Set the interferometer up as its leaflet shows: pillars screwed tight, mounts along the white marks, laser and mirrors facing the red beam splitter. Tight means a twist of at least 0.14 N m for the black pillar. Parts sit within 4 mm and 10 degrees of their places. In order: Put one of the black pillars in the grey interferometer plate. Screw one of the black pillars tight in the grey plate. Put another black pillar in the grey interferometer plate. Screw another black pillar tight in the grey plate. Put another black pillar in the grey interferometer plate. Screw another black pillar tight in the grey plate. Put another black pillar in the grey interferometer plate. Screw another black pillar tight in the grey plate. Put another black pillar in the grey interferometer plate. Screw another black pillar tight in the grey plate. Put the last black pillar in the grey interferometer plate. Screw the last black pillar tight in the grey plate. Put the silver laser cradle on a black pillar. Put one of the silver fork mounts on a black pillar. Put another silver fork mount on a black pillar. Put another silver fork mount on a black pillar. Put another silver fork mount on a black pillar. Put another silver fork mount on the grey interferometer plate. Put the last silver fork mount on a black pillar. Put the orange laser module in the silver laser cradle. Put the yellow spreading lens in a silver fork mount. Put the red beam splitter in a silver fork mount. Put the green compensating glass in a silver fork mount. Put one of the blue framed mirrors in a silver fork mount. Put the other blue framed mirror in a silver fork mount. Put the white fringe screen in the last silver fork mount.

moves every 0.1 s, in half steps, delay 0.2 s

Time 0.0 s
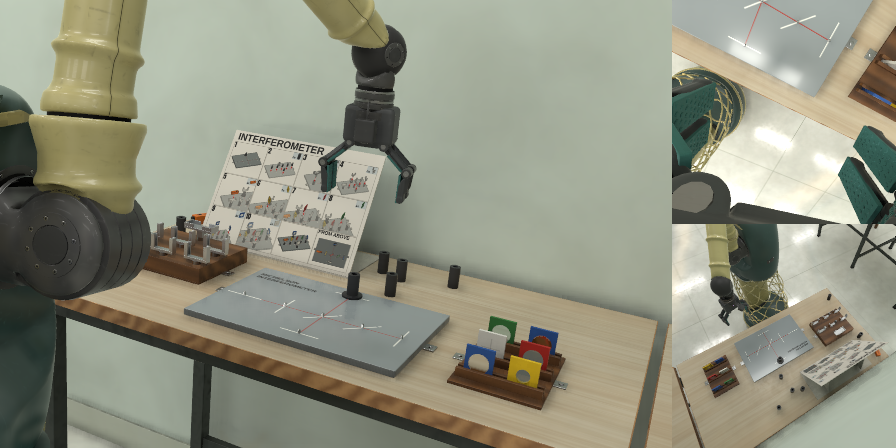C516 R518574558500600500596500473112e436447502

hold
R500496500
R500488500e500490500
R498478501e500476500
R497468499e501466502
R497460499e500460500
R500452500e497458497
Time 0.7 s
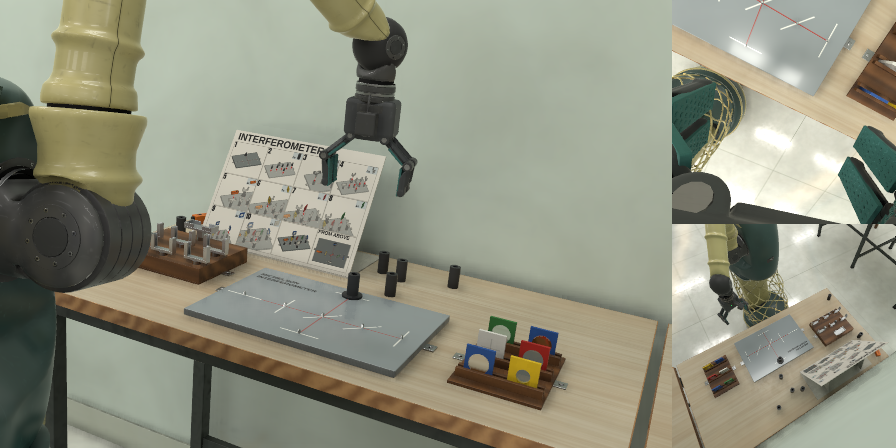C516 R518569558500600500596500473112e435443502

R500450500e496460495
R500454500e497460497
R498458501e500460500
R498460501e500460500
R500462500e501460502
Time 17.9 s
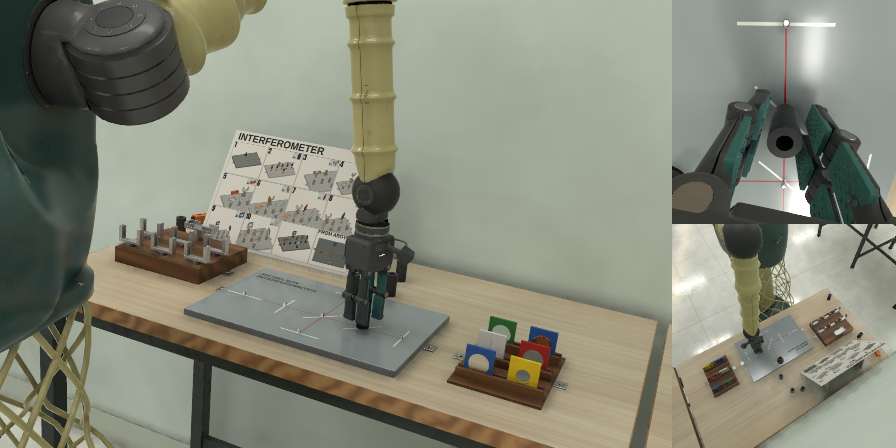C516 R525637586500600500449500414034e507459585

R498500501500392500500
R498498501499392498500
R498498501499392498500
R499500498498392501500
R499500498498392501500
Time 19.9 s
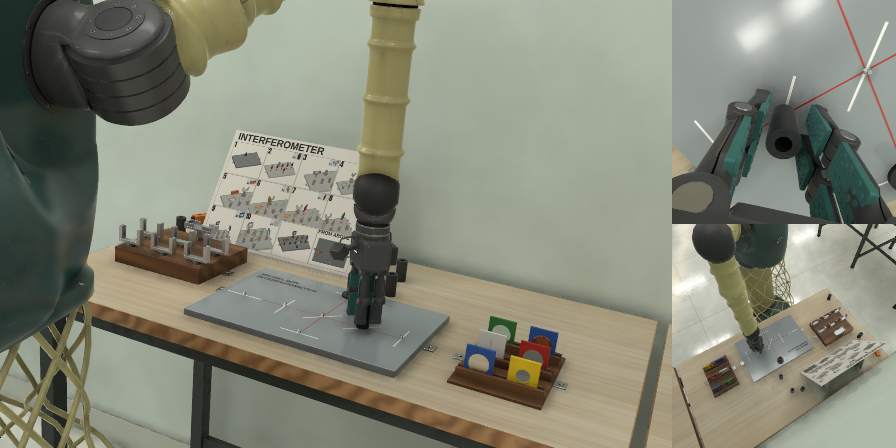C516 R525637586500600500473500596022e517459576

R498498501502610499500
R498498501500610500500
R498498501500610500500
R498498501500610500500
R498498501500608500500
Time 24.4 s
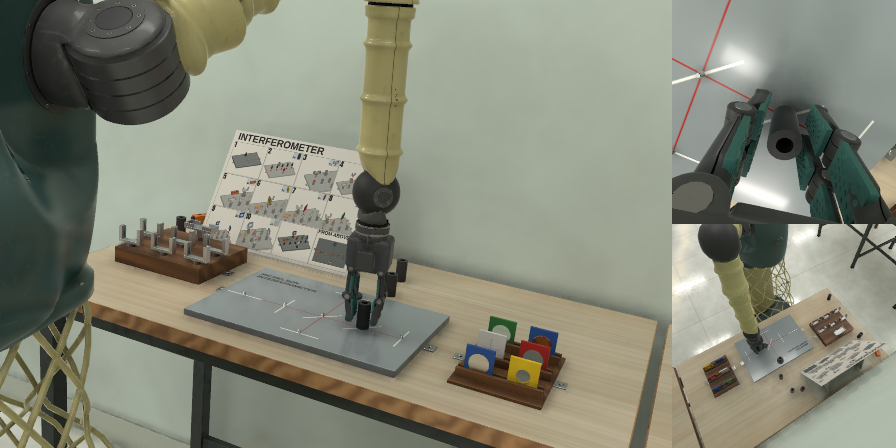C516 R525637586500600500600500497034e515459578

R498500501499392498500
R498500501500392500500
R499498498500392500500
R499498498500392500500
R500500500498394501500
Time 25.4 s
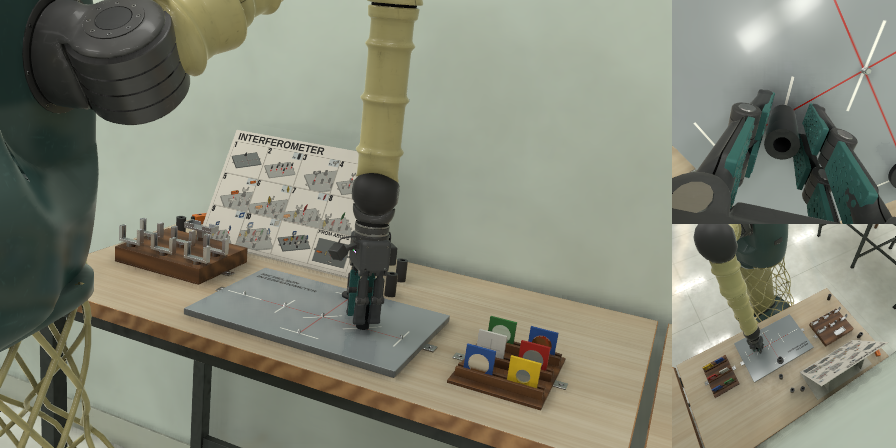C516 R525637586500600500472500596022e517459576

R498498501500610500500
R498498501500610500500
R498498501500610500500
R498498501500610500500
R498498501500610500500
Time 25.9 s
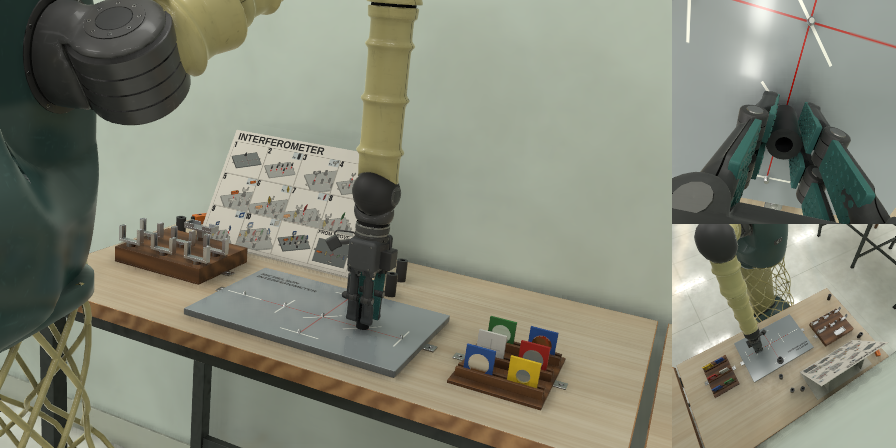C516 R525637586500600500566500575021e516459577

R498498501500608500500
R498498501500608500500
R498498501500608500500
R498498501500608500500
R498498501500608500500
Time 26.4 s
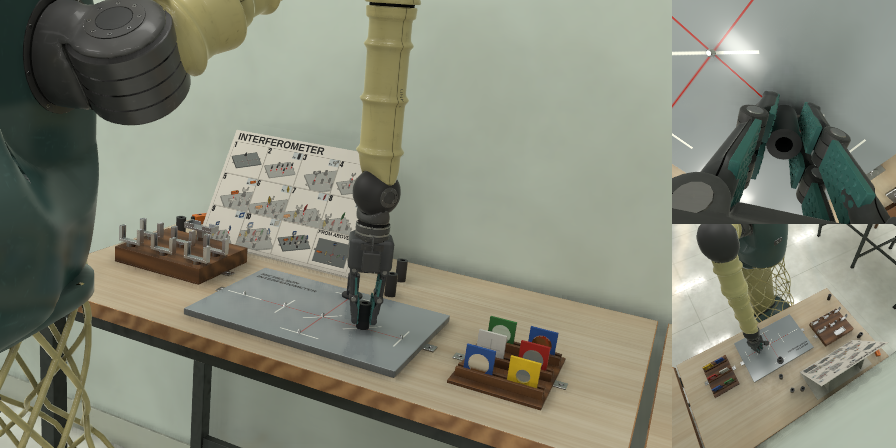C516 R525637586500600500598500480021e515459578

R498498501500608500500e487500511
R498498501500608500500
R498498501500612500500
R498498501500608500500e481502517
R498498501502608499500e473500525
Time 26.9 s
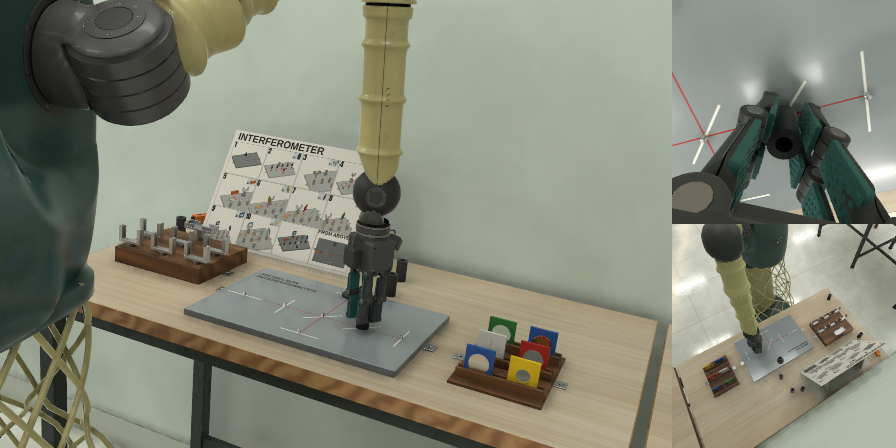C516 R525637586500600500532500405021e513459580

R498496501502608499500e461502533
R499496503500612500500e443508548
R497496503500608500500
R497496503502606499500e453508536
R499496503502602499500
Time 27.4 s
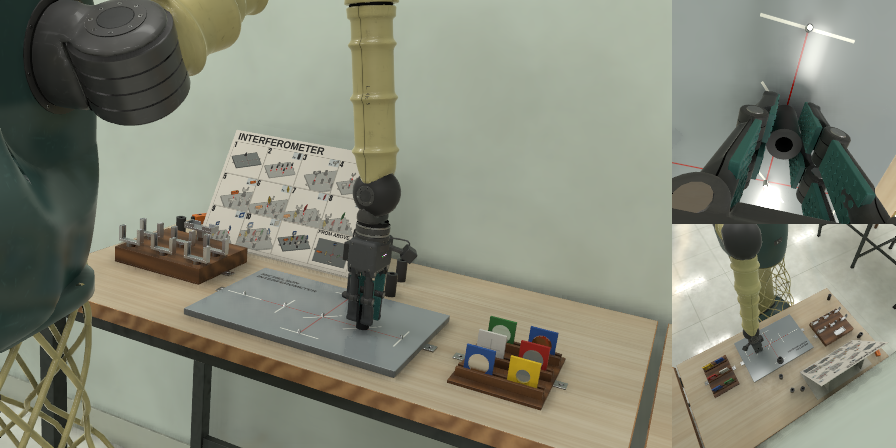C516 R525637586500600500435500424021e501461590

R499496503500600500500e476504517
R499496503500580500500
R499496503502540499500
hold
R499496503
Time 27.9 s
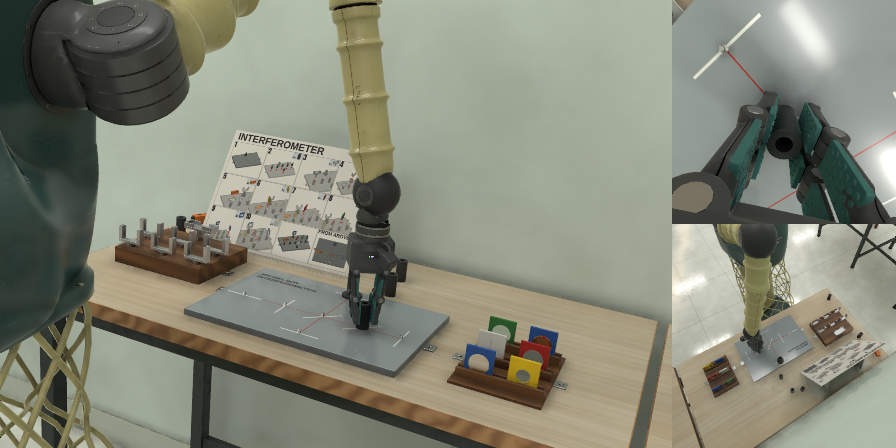C516 R525637586500600500400500491021e495463596

hold
R499496504500478500515
R499496503500440500513e506494494
R499496503502410499500e518494485
R500498500500398500500
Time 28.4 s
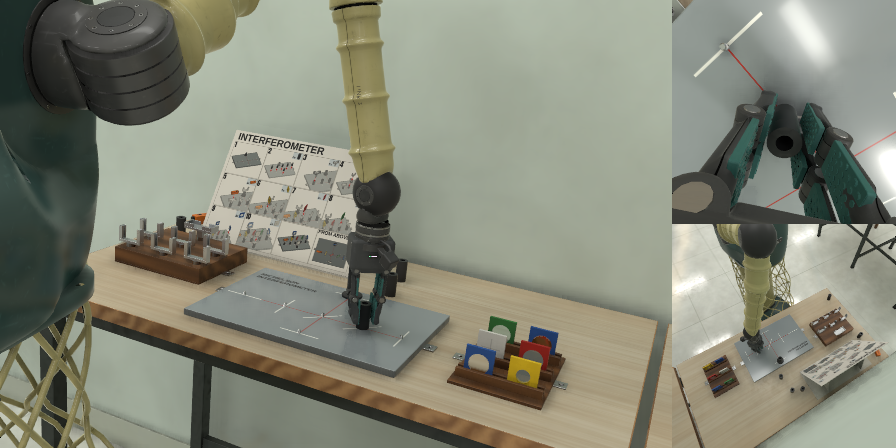C516 R525637586500600500404500471035e495462596

R499500498500396500500
R499500498500394500500
R499500498499392498500e554490455
R500500500499390498500e549492457
R497500499498390501500
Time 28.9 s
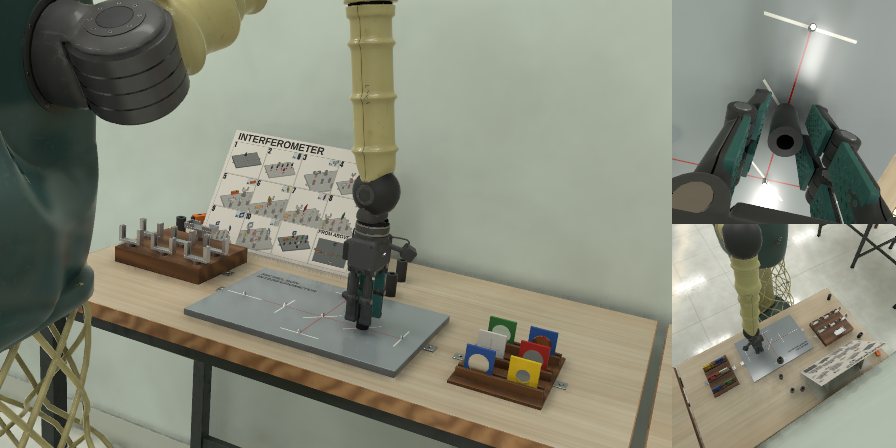C516 R525637586500600500473500404034e506459586

R498500501498392501500
R498498501500392500500
R500498500500392500500
R499500498500392500500
R498500501500392500500
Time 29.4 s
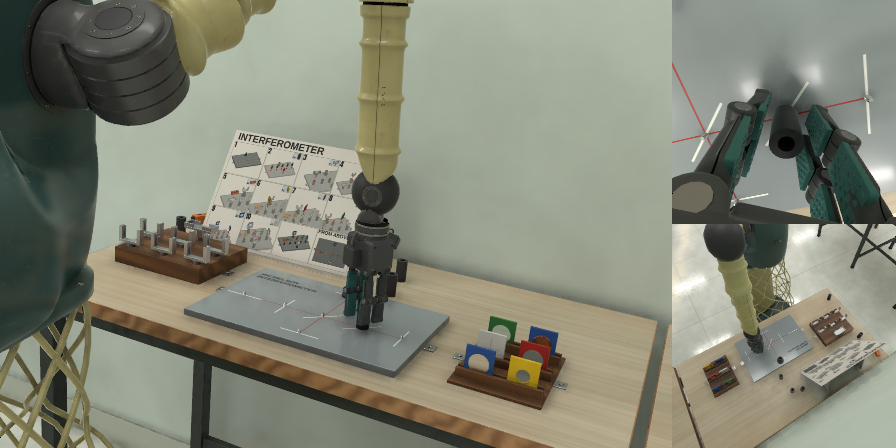C516 R525637586500600500571500429034e513459580

R498498501500394500500
R500498500500394500500
R499500498499392498500
R499500498499392498500
R498500501498392501500
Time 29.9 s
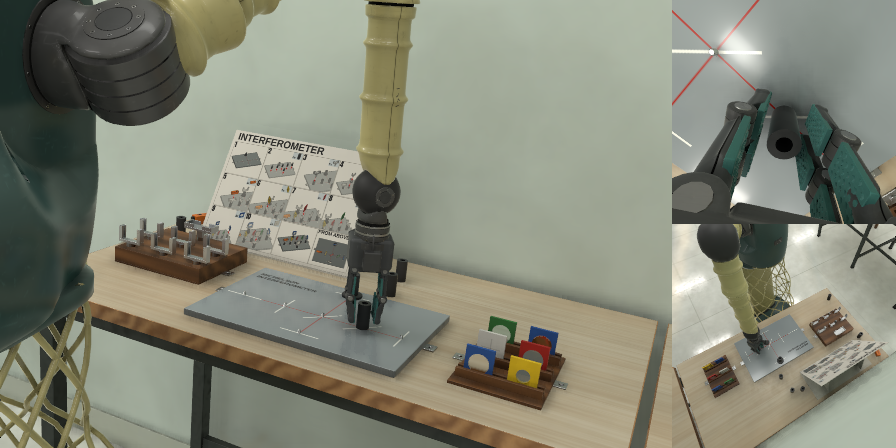C516 R525637586500600501597500526034e515459578

R498500501498392501500
R499498498500394500500
R499498498500394500500
R500500500500392500500
R498500501500392500500
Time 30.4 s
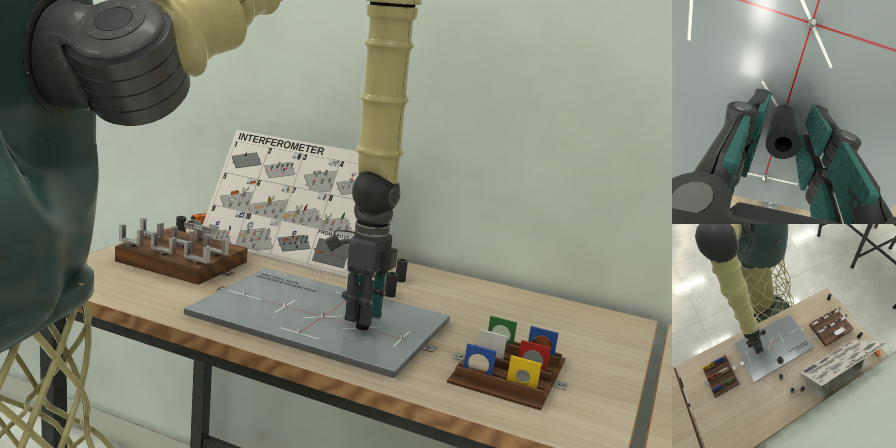C516 R525637586500600500527500596034e516459577

R498498501500412500466
R500498500500490500500
R500500500500566500500
R498500501500598500500
R498500501500602500500
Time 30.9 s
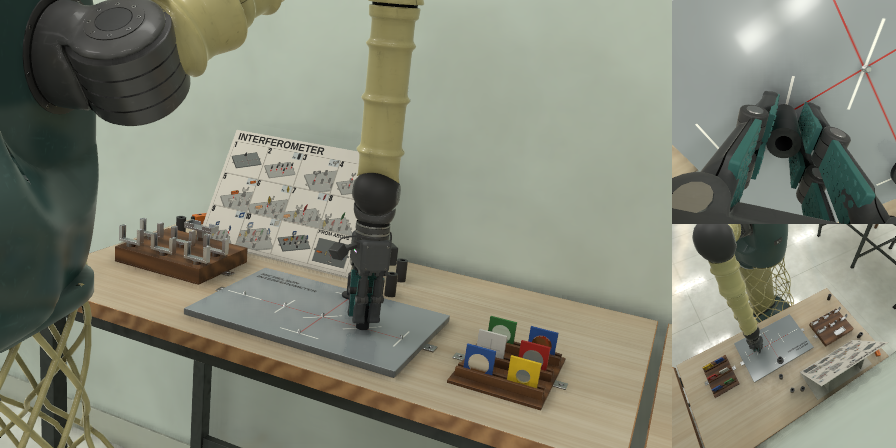C516 R525637586500600500493500600021e517459576

R498500501502600499500
R498500501501600497500
R498500501500600500500
R498500501500600500500
R498500501500600500500
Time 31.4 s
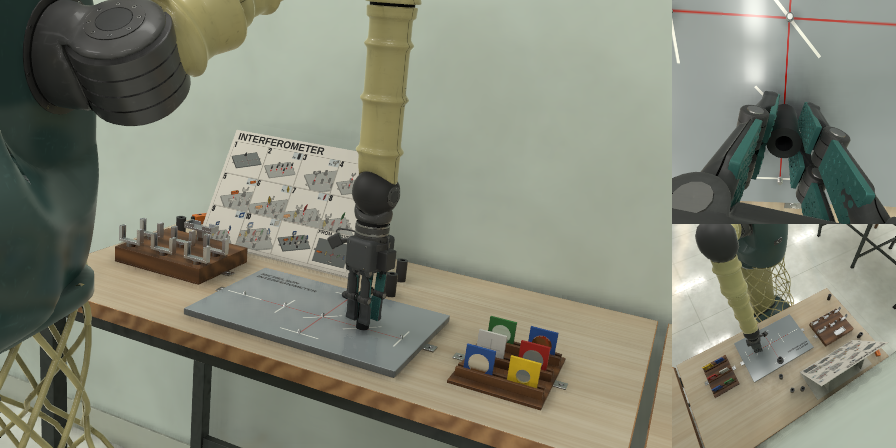C516 R525637586500600500571500570021e516459577

R498498501500598500500
R498498501502598499500
R498498501502600499500
R498498501500600500500
R498498501500598500500e491500510
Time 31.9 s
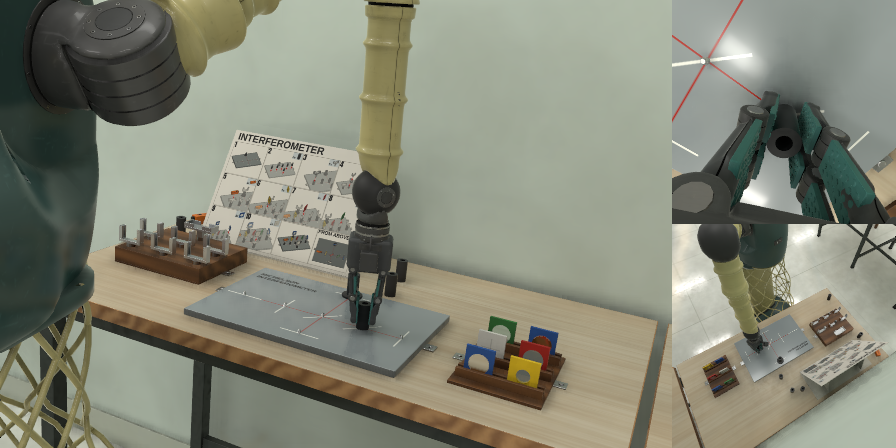C516 R525637586500600500596500472021e515459578

R498498501502598499500
R498498501502598499500e487500511
R498498501500598500500e481500517
R499498503500610500500e478502521
R499498503502606499500e473502525
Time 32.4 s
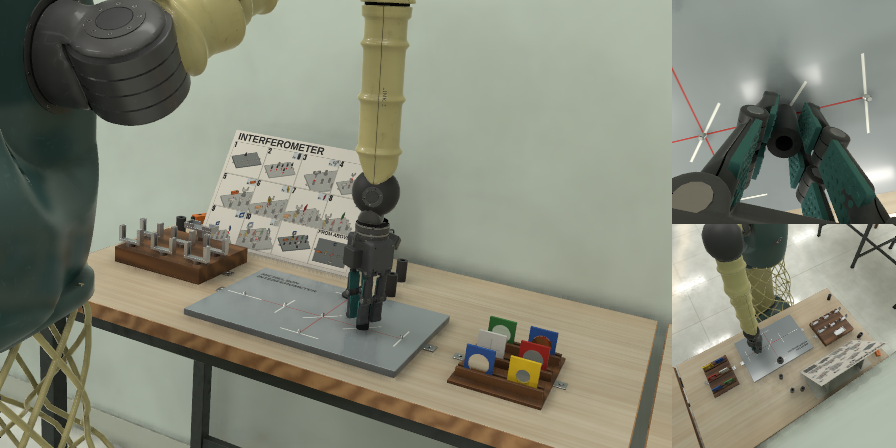C516 R525637586500600500535500406021e511459581

R499498503502600499500
R499498503502600499500
R495498504500604500500e457508534
R499498503503602501500e450510539
R499498503502598499500
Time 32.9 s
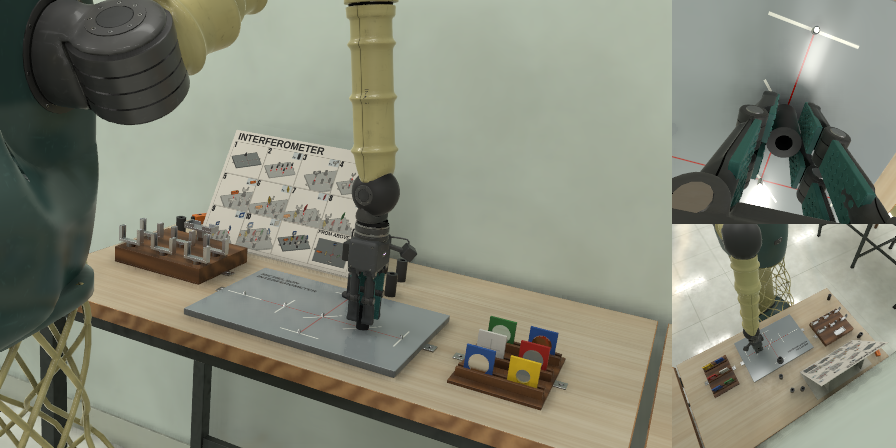C516 R525637586500600500450500414022e504460588

R499498503499588498500e476506517
R499498503500572500500
R499498503500554500500
R499498504500536500500
R499498503502522499500
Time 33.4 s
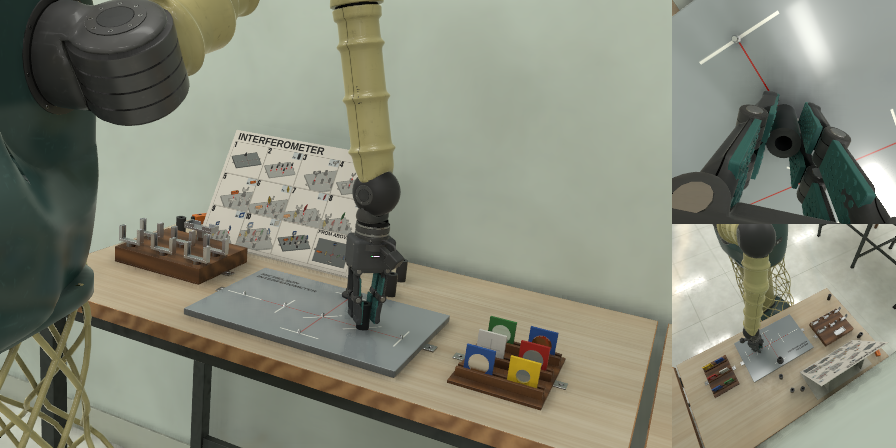C516 R525637586500600500402500479022e494462596

R499498503502514499500e500500500
hold
hold
R499498503500494500514
R499498503500458500513
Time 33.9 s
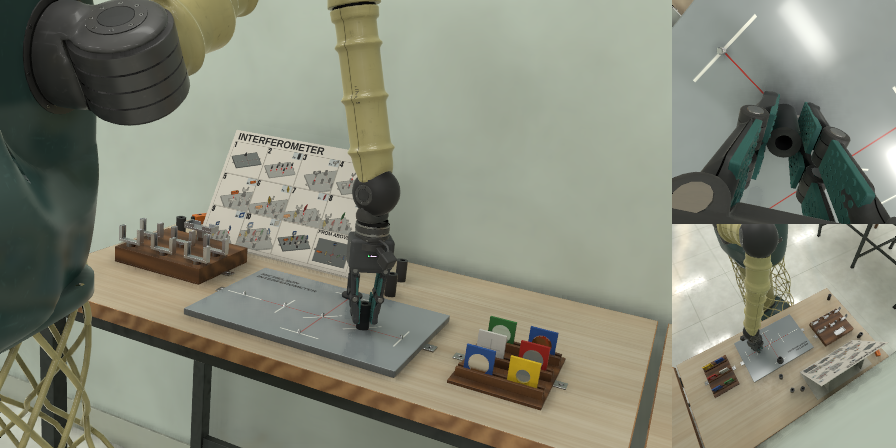C516 R525637586500600500400500490021e494463596

R499498503500418500500
R500500500500402500500e522494484
R499500498500398500500
R499500498500396500500e533492473
R499500498500396500500
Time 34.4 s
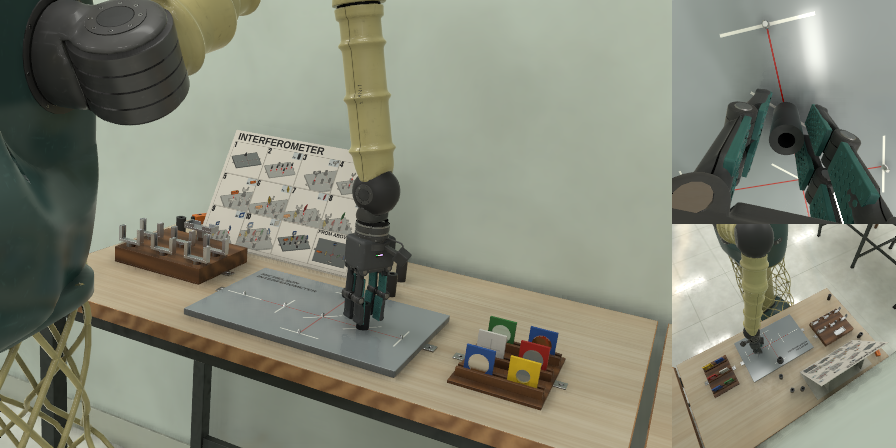C516 R525637586500600500431500428034e498461593

R499500498499396498500
R498498501500394500466
R499500498500450500500
R498500501500538500500
R499498503500592500500
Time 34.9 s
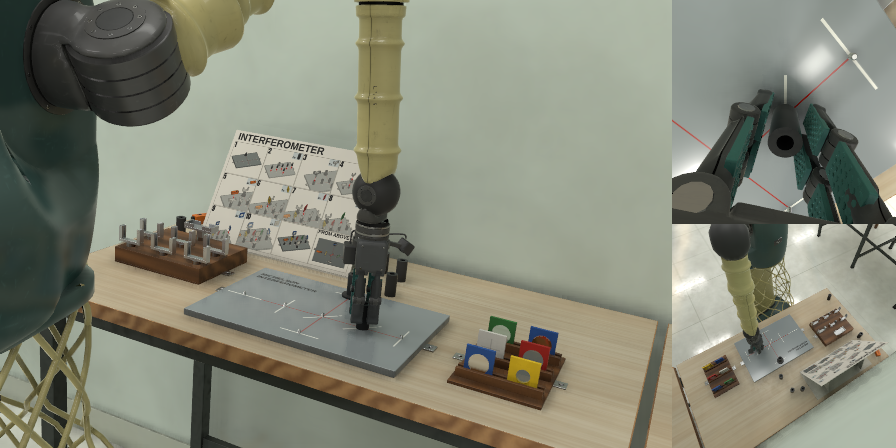C516 R525637586500600501507501400021e510459582

R499498503500606500500e428512561
R497498503500608500500
R499498503500604500500
R499498503502600499500
R499498503501586497500e481504513
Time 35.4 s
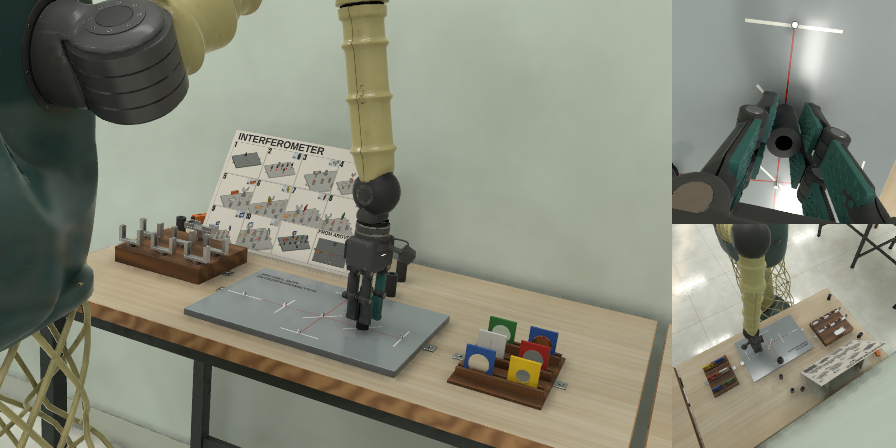C516 R525637586499600500432500426022e499461593

R499498503500568500500
R499498503500552500500
R499500503500536500500
R499500503502522499500e498500501
R499500503502512499500
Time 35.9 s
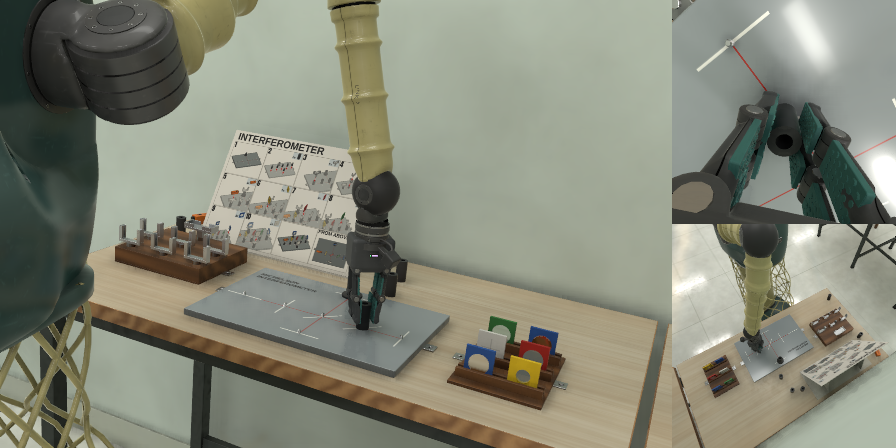C516 R525637586500600500401500485021e494463597

hold
hold
R499498503500460500515
R499498503500418500513
R499500503500402500500e517494488
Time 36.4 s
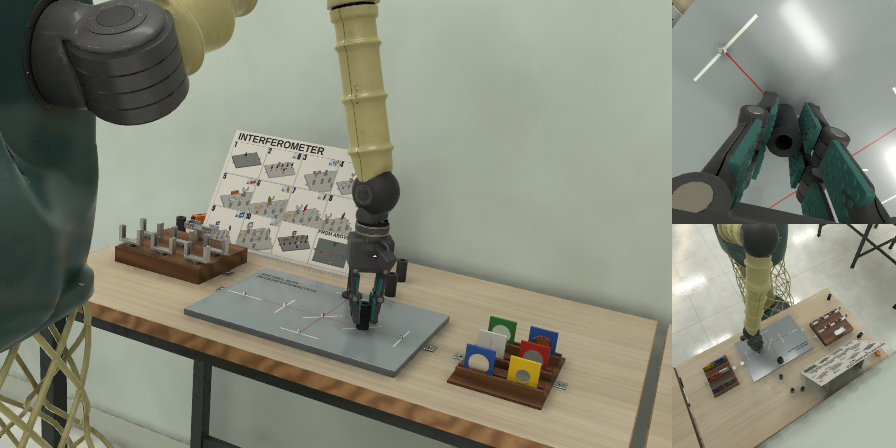C516 R525637586500600500403500478021e494463596

R500500500500400500500
R500500500500398500500
R499500498500398500500e533492473
R499500498500396500500e538492470
R498498501498392501500
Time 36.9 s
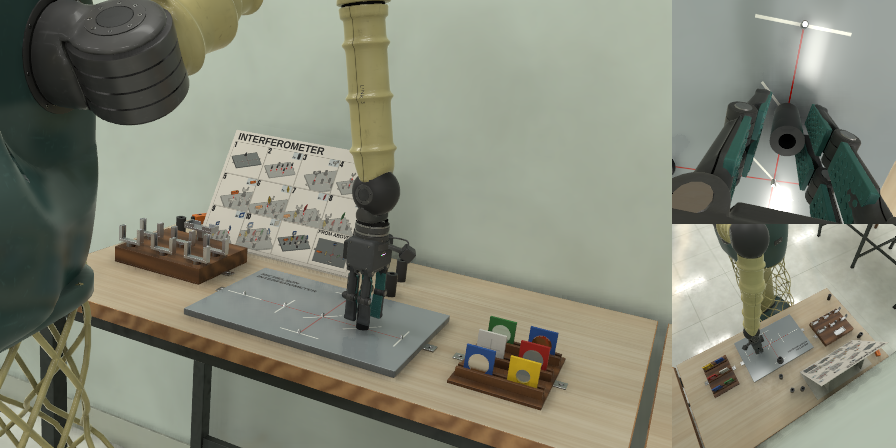C516 R525637586500600500462500407034e501461591

R498498501499392498500
R497500499499392498500
R499500498500392500500
R500500500498392501500
R496498501498392501500
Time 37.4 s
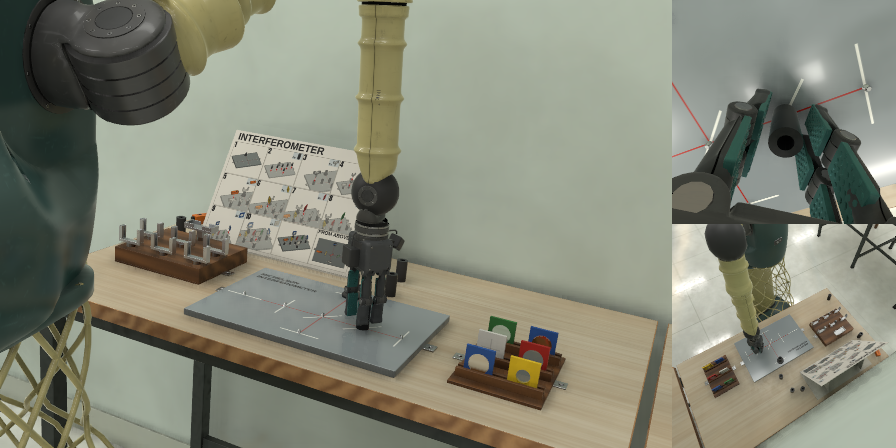C516 R525637586500600500552500415034e511459581

R496498501500392500500
R499500498500392500500
R501500497500394500500
R500500500500444500466
R498500501500532500500
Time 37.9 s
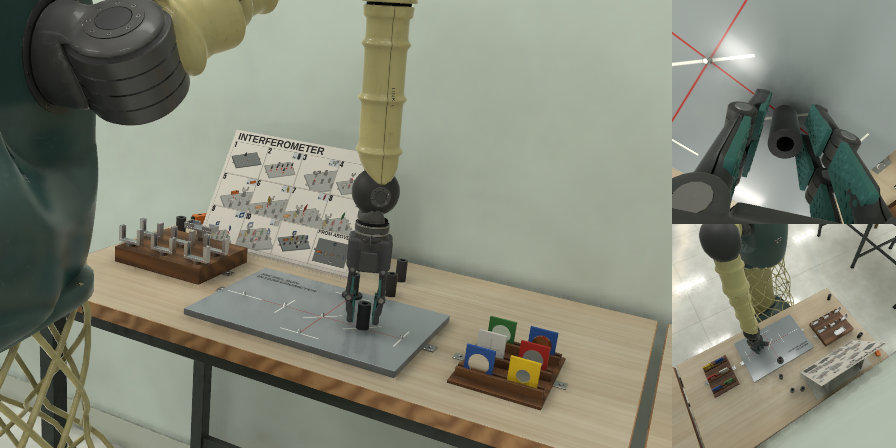C516 R525637586500600500599500513034e515459578

R497498499500590500500
R498498501500608500500
R498498501500614500500
R498498501502614499500
R499498503502614499500e487500511
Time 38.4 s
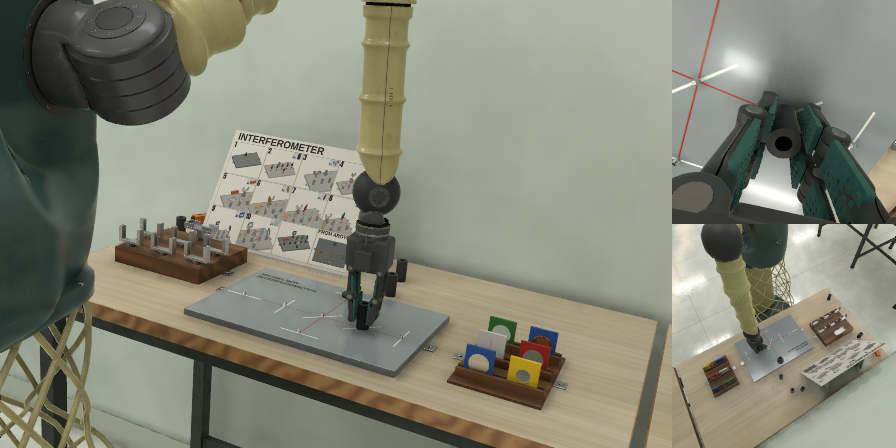C516 R525637586500600500590500457022e513459580

R499498503501616502500
R499498503500612500500e460502536
R496498501499612498500e450506543
R499498503502610499500e443510548
R499498503502608499500
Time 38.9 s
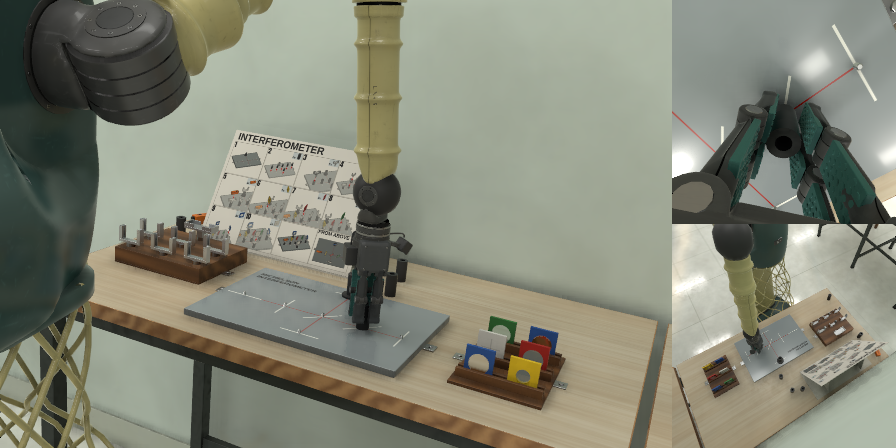C516 R525637586500600500507500400022e508459585

R497498503499608498500
R499498503502602499500
R499498503502600499500e481504513
R499498503500588500500
R499498503500570500500
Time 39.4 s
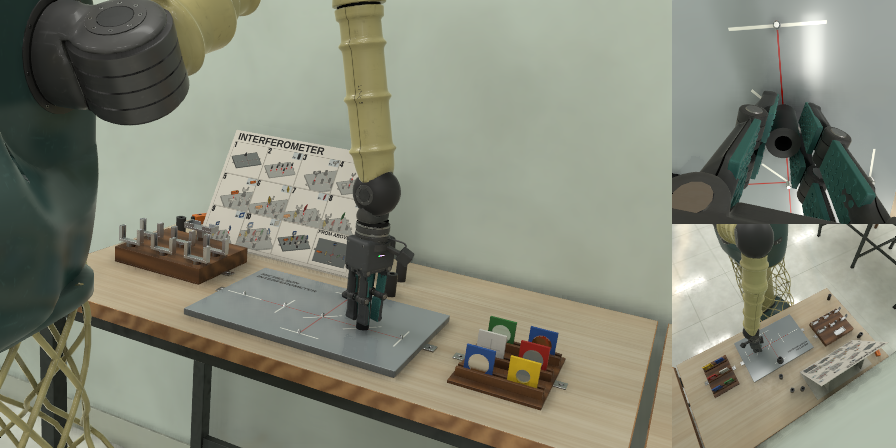C516 R525637586500600500415500447022e495462595

R499498503502552499500
R499498503502536499500e493502505
R499498503500524500500
R499498503500512500500
hold
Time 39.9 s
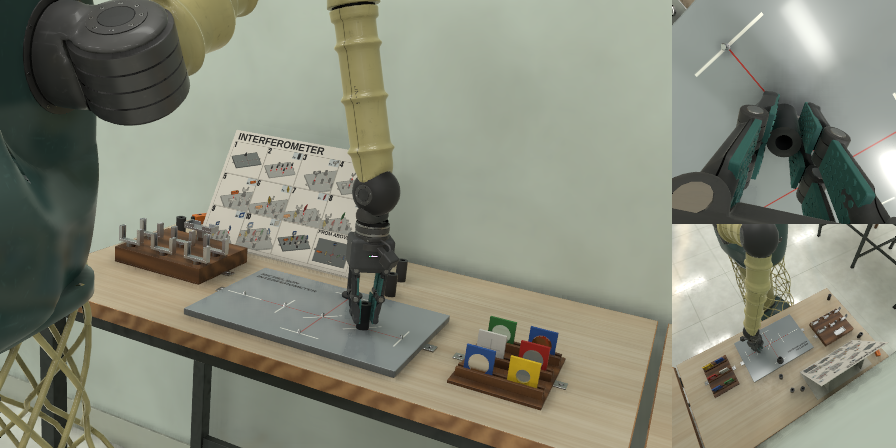C516 R525637586500600500401500488021e492463597

hold
R499498503500502500514
hold
hold
hold
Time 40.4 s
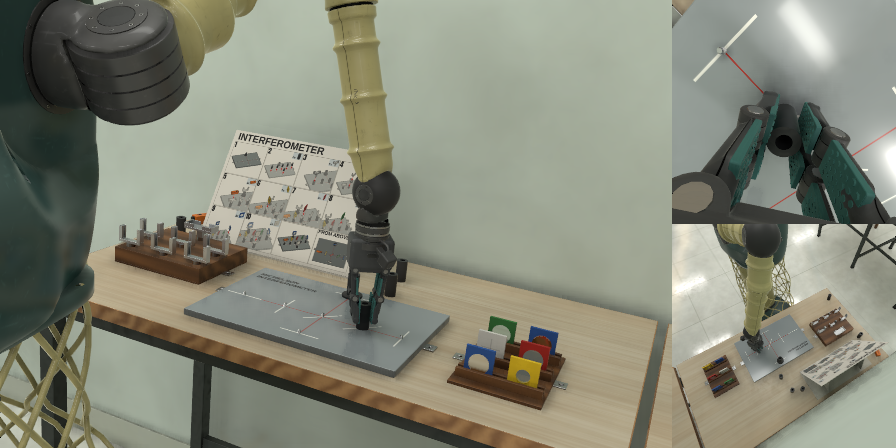C516 R525637586500600500400500490026e492463598

R499496498
R500480500
R498462501
R498450501
R499446504500494500500
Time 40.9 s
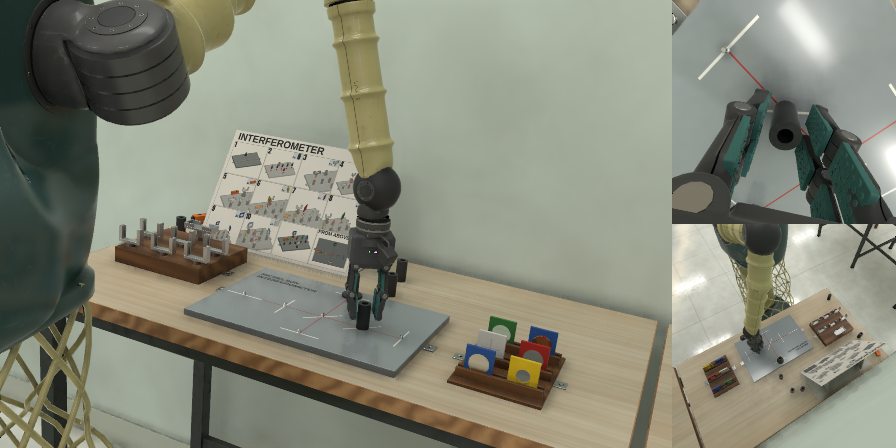C516 R525634586500600500400500490035e491462597

R502448525501472502500e440474511
R508460546499450504520e439490520
R513478566498432505500
R515494578498418505500
R517502585500410506500
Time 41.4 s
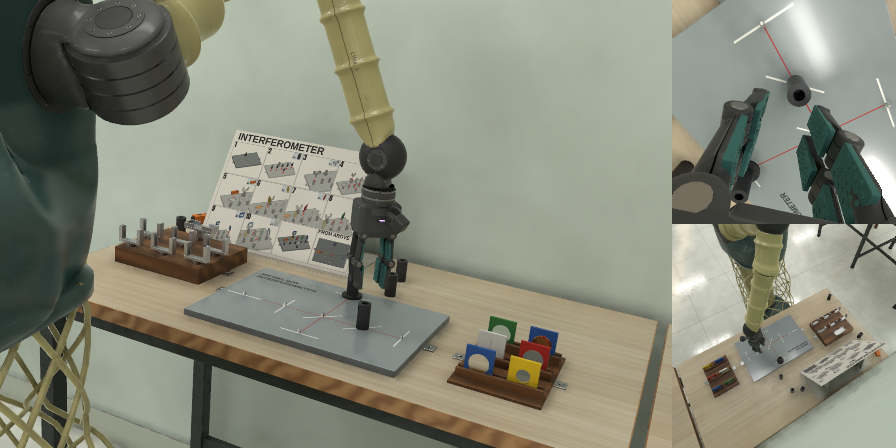C516 R526621593498600500407498464047e478454599

R518504587503408508500
R516504588503408509500e519522506
R516504588505408509500e523524505
R516506588506408511500
R516506588508406510500
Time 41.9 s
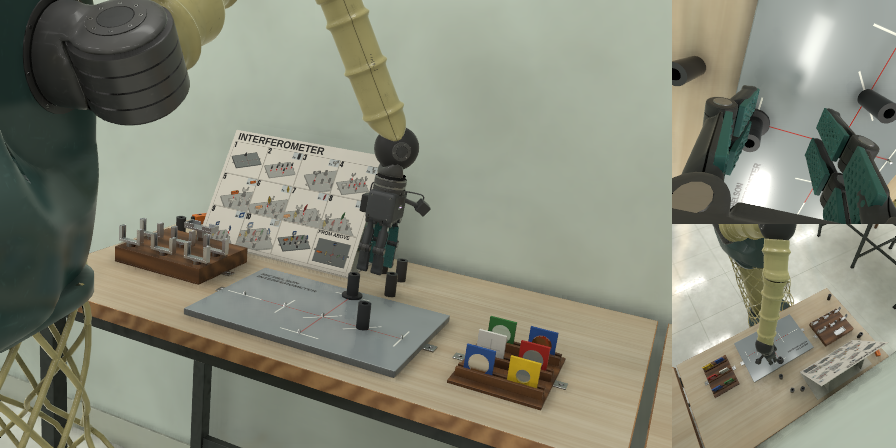C516 R531622617492600497468494405055e477459602

R519504589510408509500
R516504588510408511500
R514504588511408513500e549536495
R514504588513408512500
R514506588515408512500
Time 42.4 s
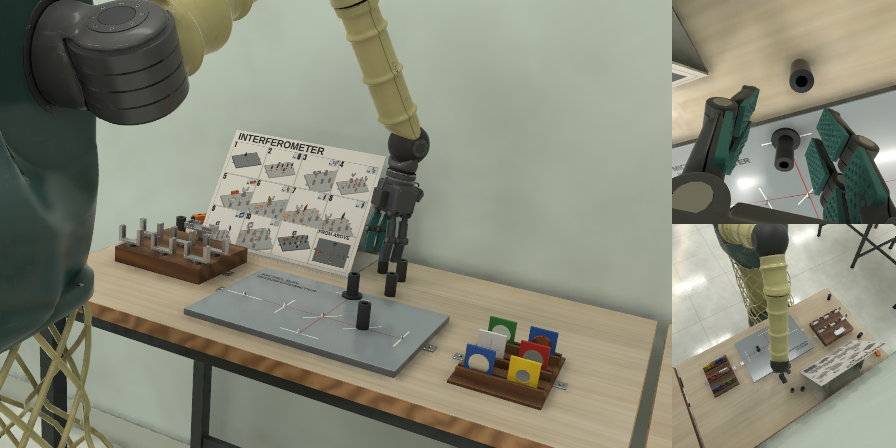C516 R536623644484599493562505422055e490469602

R516506588515410514500
R516506586515412514500
R514504582517416513500e542566500
R513504572517426511500e531564504
R507504557514440510500
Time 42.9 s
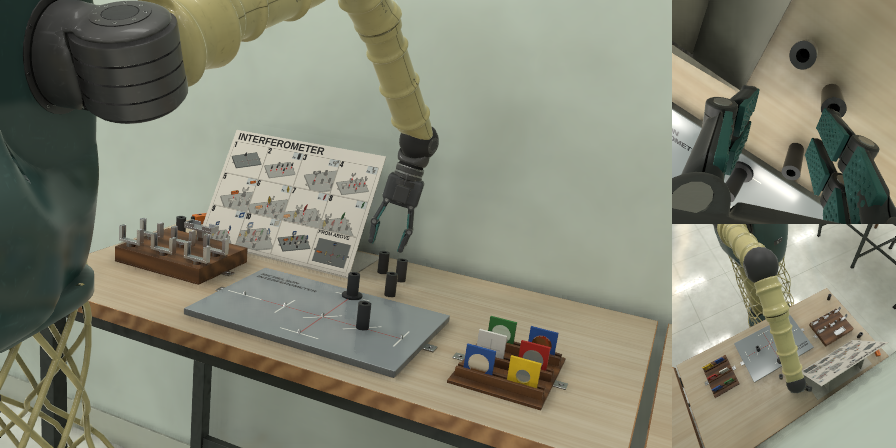C516 R542625668479597491598521497055e504485601

R504502541511458507500
R503500527508474504500
R500500511503488503500
hold
hold
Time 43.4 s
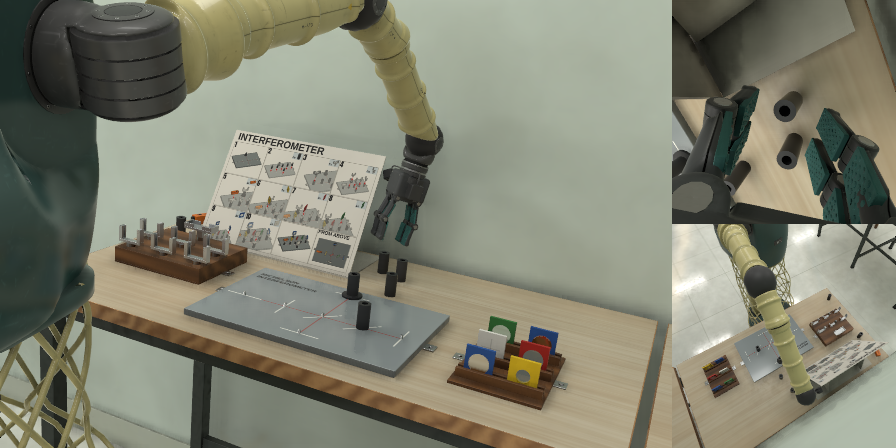C516 R544625678476597491591525534055e507495602

R498498501
R498504501
R497520499
R495536498
R492548496
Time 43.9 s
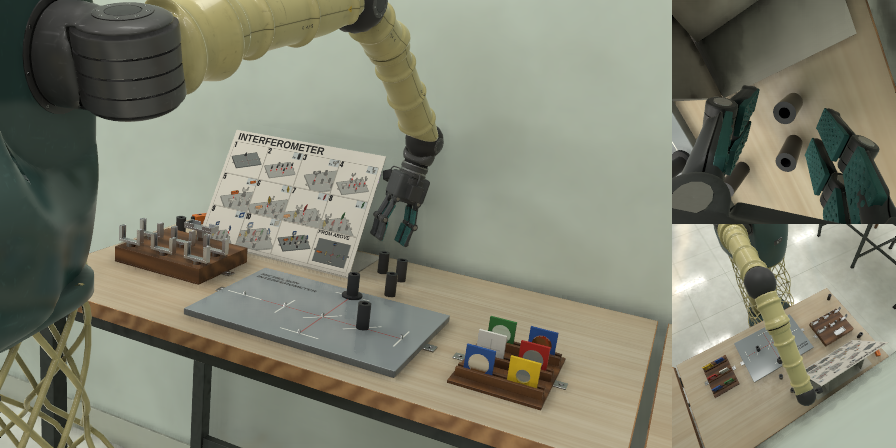C516 R543628678476597491590526534055e508498602

R490550497
R490544495
R490530497
R493514498
hold
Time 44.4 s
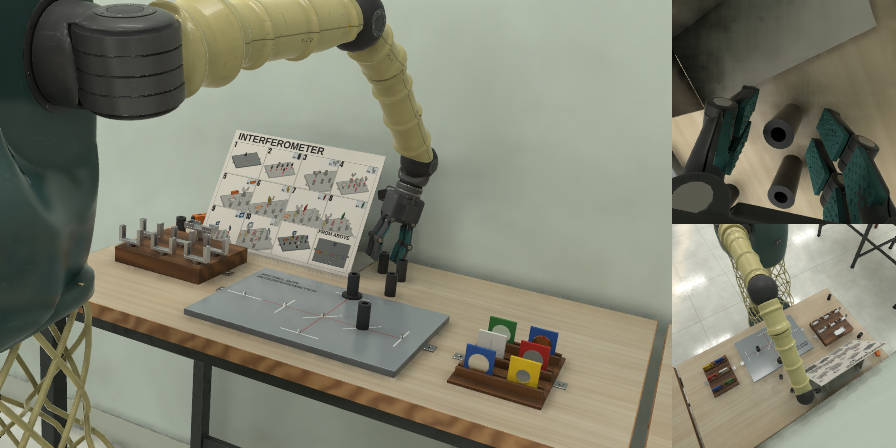C516 R541639677476597490590526534055e508505603

R500498500
hold
hold
R499500498502500499460
R499498498502500499460
R497498499500500500460
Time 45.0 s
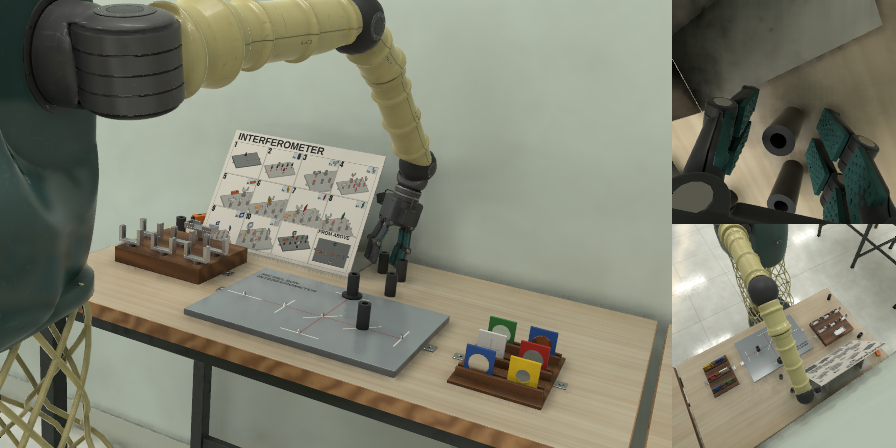C516 R541640677476597491590526534053e508506603

R498498501498500501466
hold
R503488501
R507470502
R511444502502498499500
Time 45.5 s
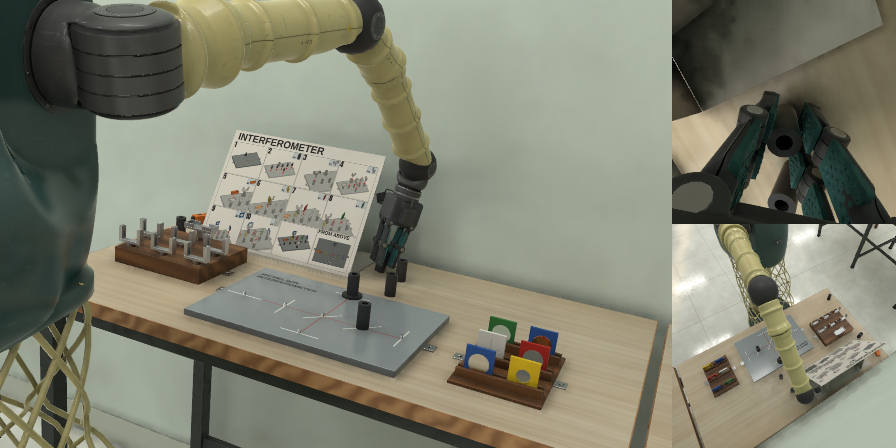C516 R541639677476597490590526534021e508505603

R515424499502496499500
R513416478504486499500
R509416454506474500500
R499436426510460499500
R489462398512446498500
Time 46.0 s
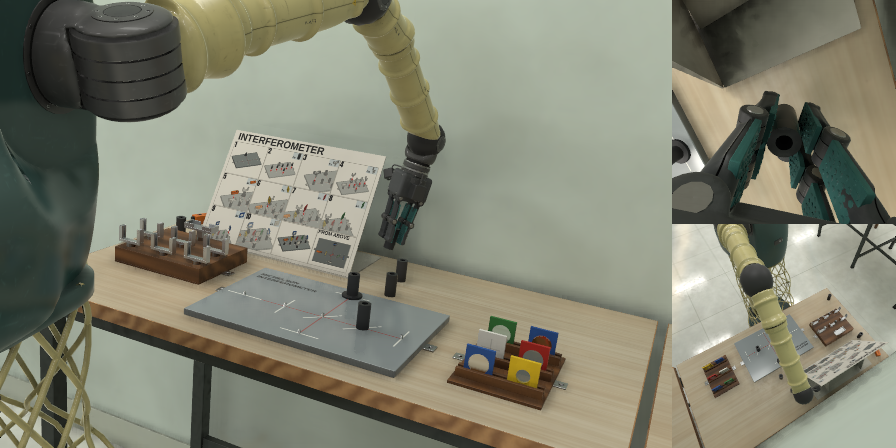C516 R545620673478597492586524545021e510487597

R472482385514436497500e525404432
R457492384514430497500e521414433
R439498388513428495500
R425500397511428496500
R414500407511430494500
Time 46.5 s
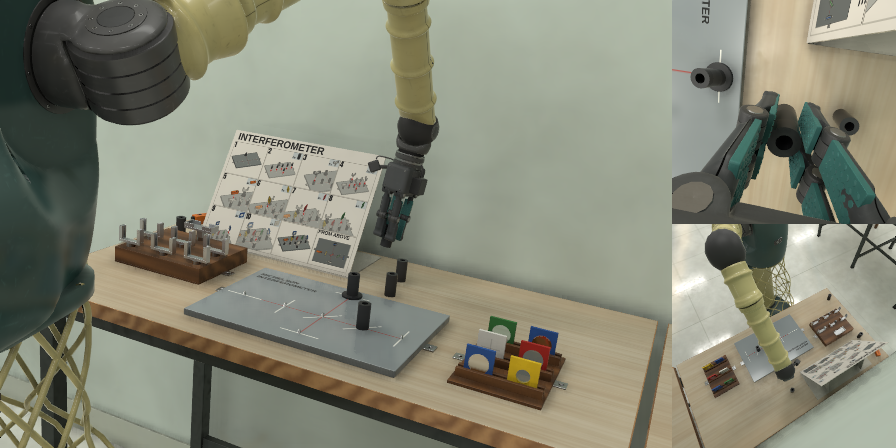C516 R535615643485599495545511588021e517461578

R406498415509430495500
R400498421507432495500
R397500426506434494500
R399502430506434494500
R400502434504436494500
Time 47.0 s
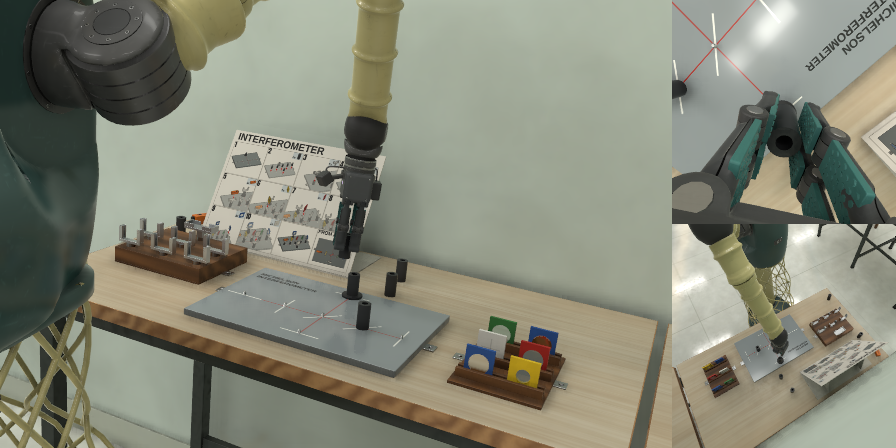C516 R510615620494600498481501598021e509446573

R411510440502444495500
R427520450502452495500
R449528465501468497500
R474532482499484498500
R492524494500494500500
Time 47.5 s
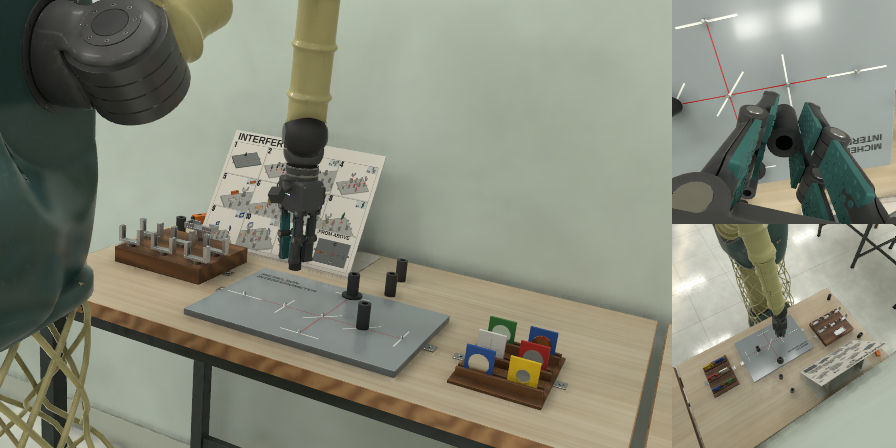C516 R487619605500600500437500578021e486442586

hold
hold
hold
R498502501500486500500
R498508501499470498500
